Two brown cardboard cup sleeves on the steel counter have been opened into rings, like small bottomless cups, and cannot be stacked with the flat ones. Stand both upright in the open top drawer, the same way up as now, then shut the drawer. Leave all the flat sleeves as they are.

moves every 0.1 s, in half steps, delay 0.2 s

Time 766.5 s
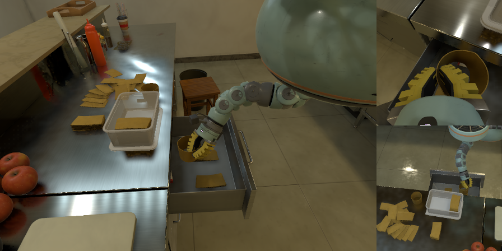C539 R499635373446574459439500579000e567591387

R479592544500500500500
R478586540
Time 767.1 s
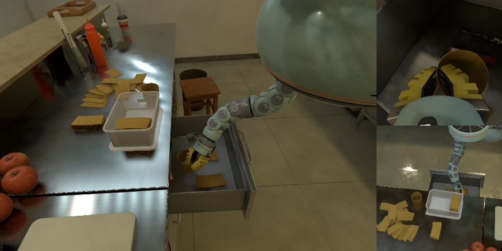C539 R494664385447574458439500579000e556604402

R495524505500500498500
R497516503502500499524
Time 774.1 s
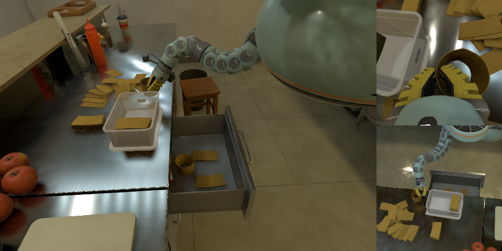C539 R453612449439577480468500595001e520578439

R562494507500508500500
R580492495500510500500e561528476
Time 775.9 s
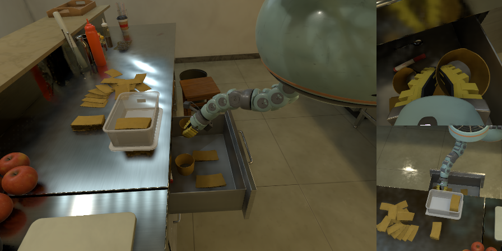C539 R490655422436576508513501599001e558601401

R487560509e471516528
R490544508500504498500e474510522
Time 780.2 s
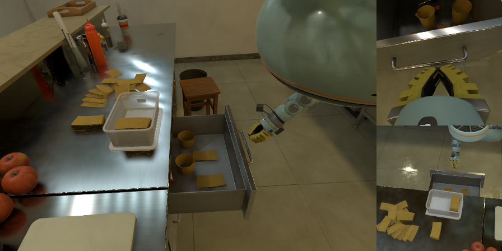C539 R560650406433574498498500600000e622580409

R505514489
hold
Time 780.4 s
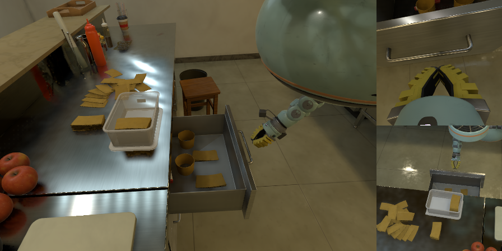C539 R562653404433575498497500600000e621582409

R500502498500498500500
R500500500
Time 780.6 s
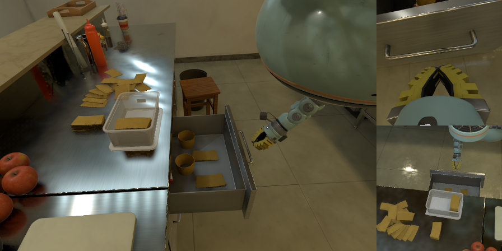C539 R562654403434575498497500600000e621582408

hold
hold
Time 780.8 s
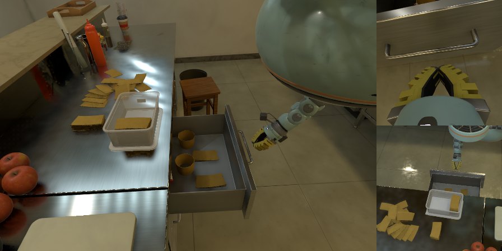C539 R562655403434575498497500600000e621582409

R489500502
R477498501
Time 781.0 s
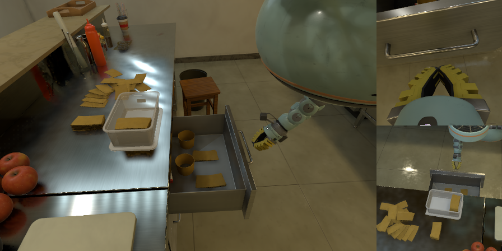C539 R562654403434575498496500600000e621582409

R469498499500500502500
R467500498499500504500
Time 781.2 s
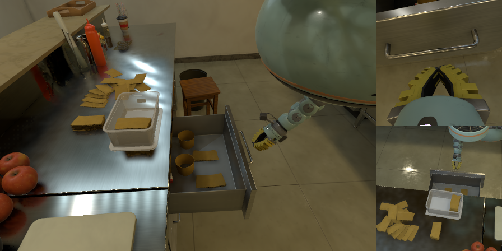C539 R561655403434575498496500600000e620583408

R465500500
R463498499499500504500
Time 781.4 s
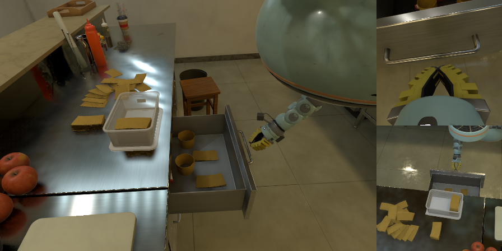C539 R558654403433574498496500600000e618584407

R457498500499500504500
R447498499501500506500
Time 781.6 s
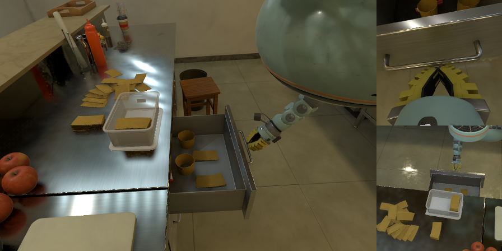C539 R555655403433574498496500600000e617585407

R436498499501500506500
R433498498500500508500
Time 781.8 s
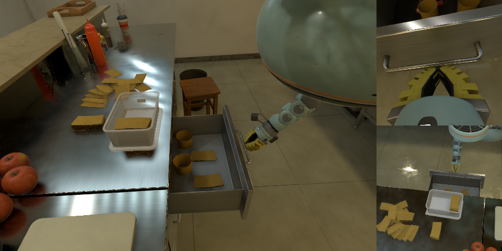C539 R551655403432573497496500600000e614587406

R422498497500500508500
R416498498500500508500
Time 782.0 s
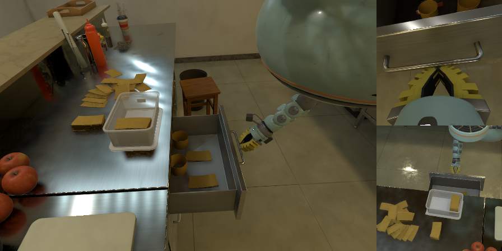C539 R545655403430572497496500600000e610590405

R412498499500500508500
R410498499500500510500
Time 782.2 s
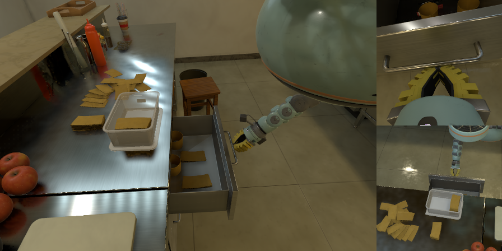C539 R540655403429570497496500600000e608591404

R412498499500500508500
R414498499501500506500
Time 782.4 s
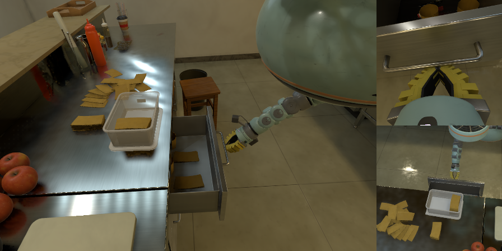C539 R529655402427568497496500600000e598596403

R416498500501500504500
R418496500501500504500
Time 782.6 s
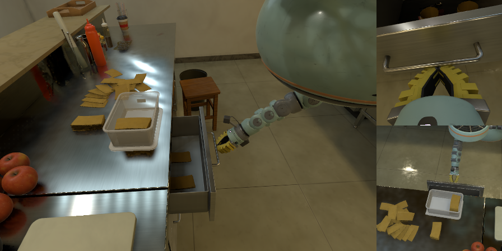C539 R520656402425566497496501600000e591598401

R416496500501500504500
R416496500
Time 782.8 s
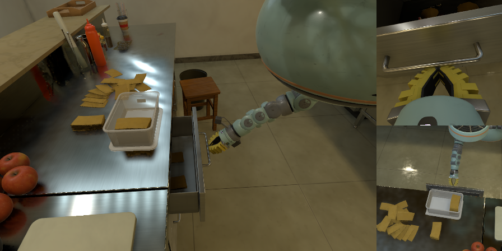C539 R512656402424565496496500600000e584600400

R419496501
R430496501
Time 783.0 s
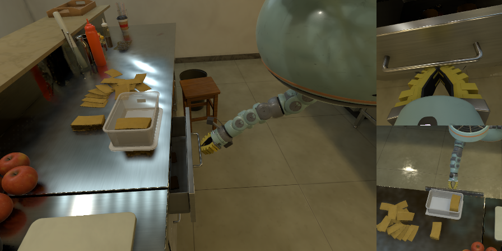C539 R504656401424565496496500600000e577602399

R440496502
R451498500
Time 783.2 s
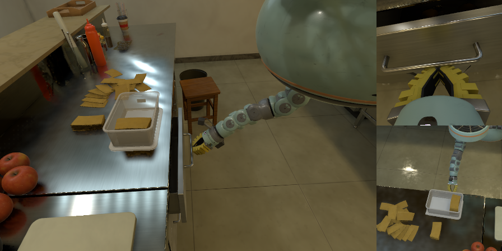C539 R496656401424564496495500600000e570602398

R459496500
R467498500
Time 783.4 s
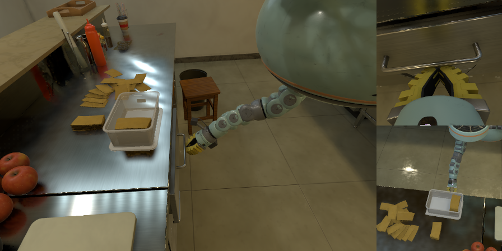C539 R490656401424564496495500600000e564602397

R471498501
R473498502
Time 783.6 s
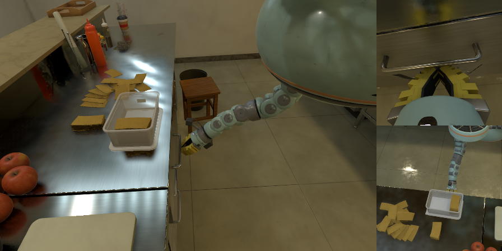C539 R486656401423564496495500600000e561602397

R477498501
R484498500
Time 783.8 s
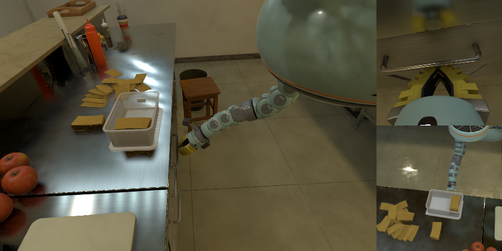C539 R483656401423564496495500600000e558602397

R494500499500500500500
R500502500
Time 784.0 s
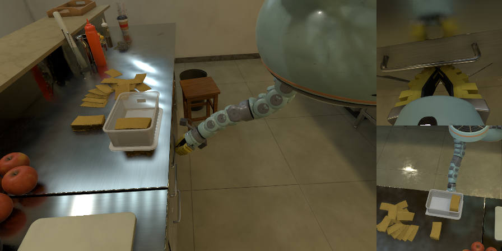C539 R481655401423564496495500600000e557602397

hold
hold
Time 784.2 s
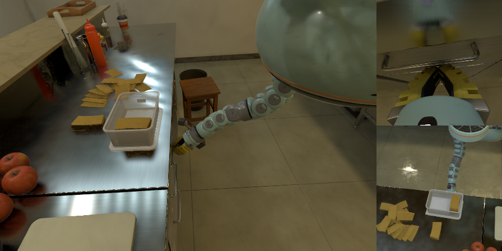C539 R480655401423564496495500600000e556602397

hold
hold
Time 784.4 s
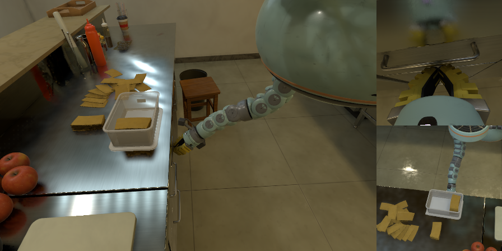C539 R480655401423564496495500600000e556602397

hold
hold
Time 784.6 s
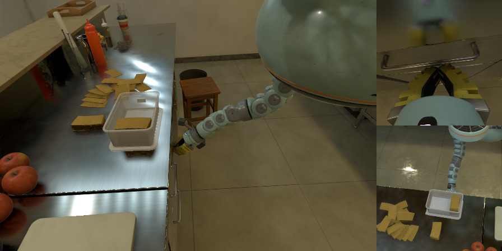C539 R480655401423564496495500600000e556602397

hold
hold
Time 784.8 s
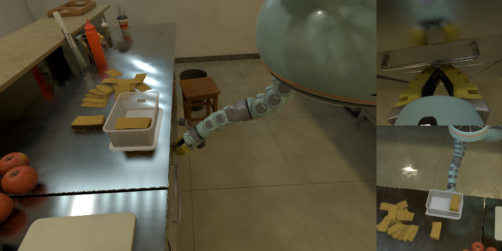C539 R480655401423564496495500600000e556602397

hold
R518500500500500498500
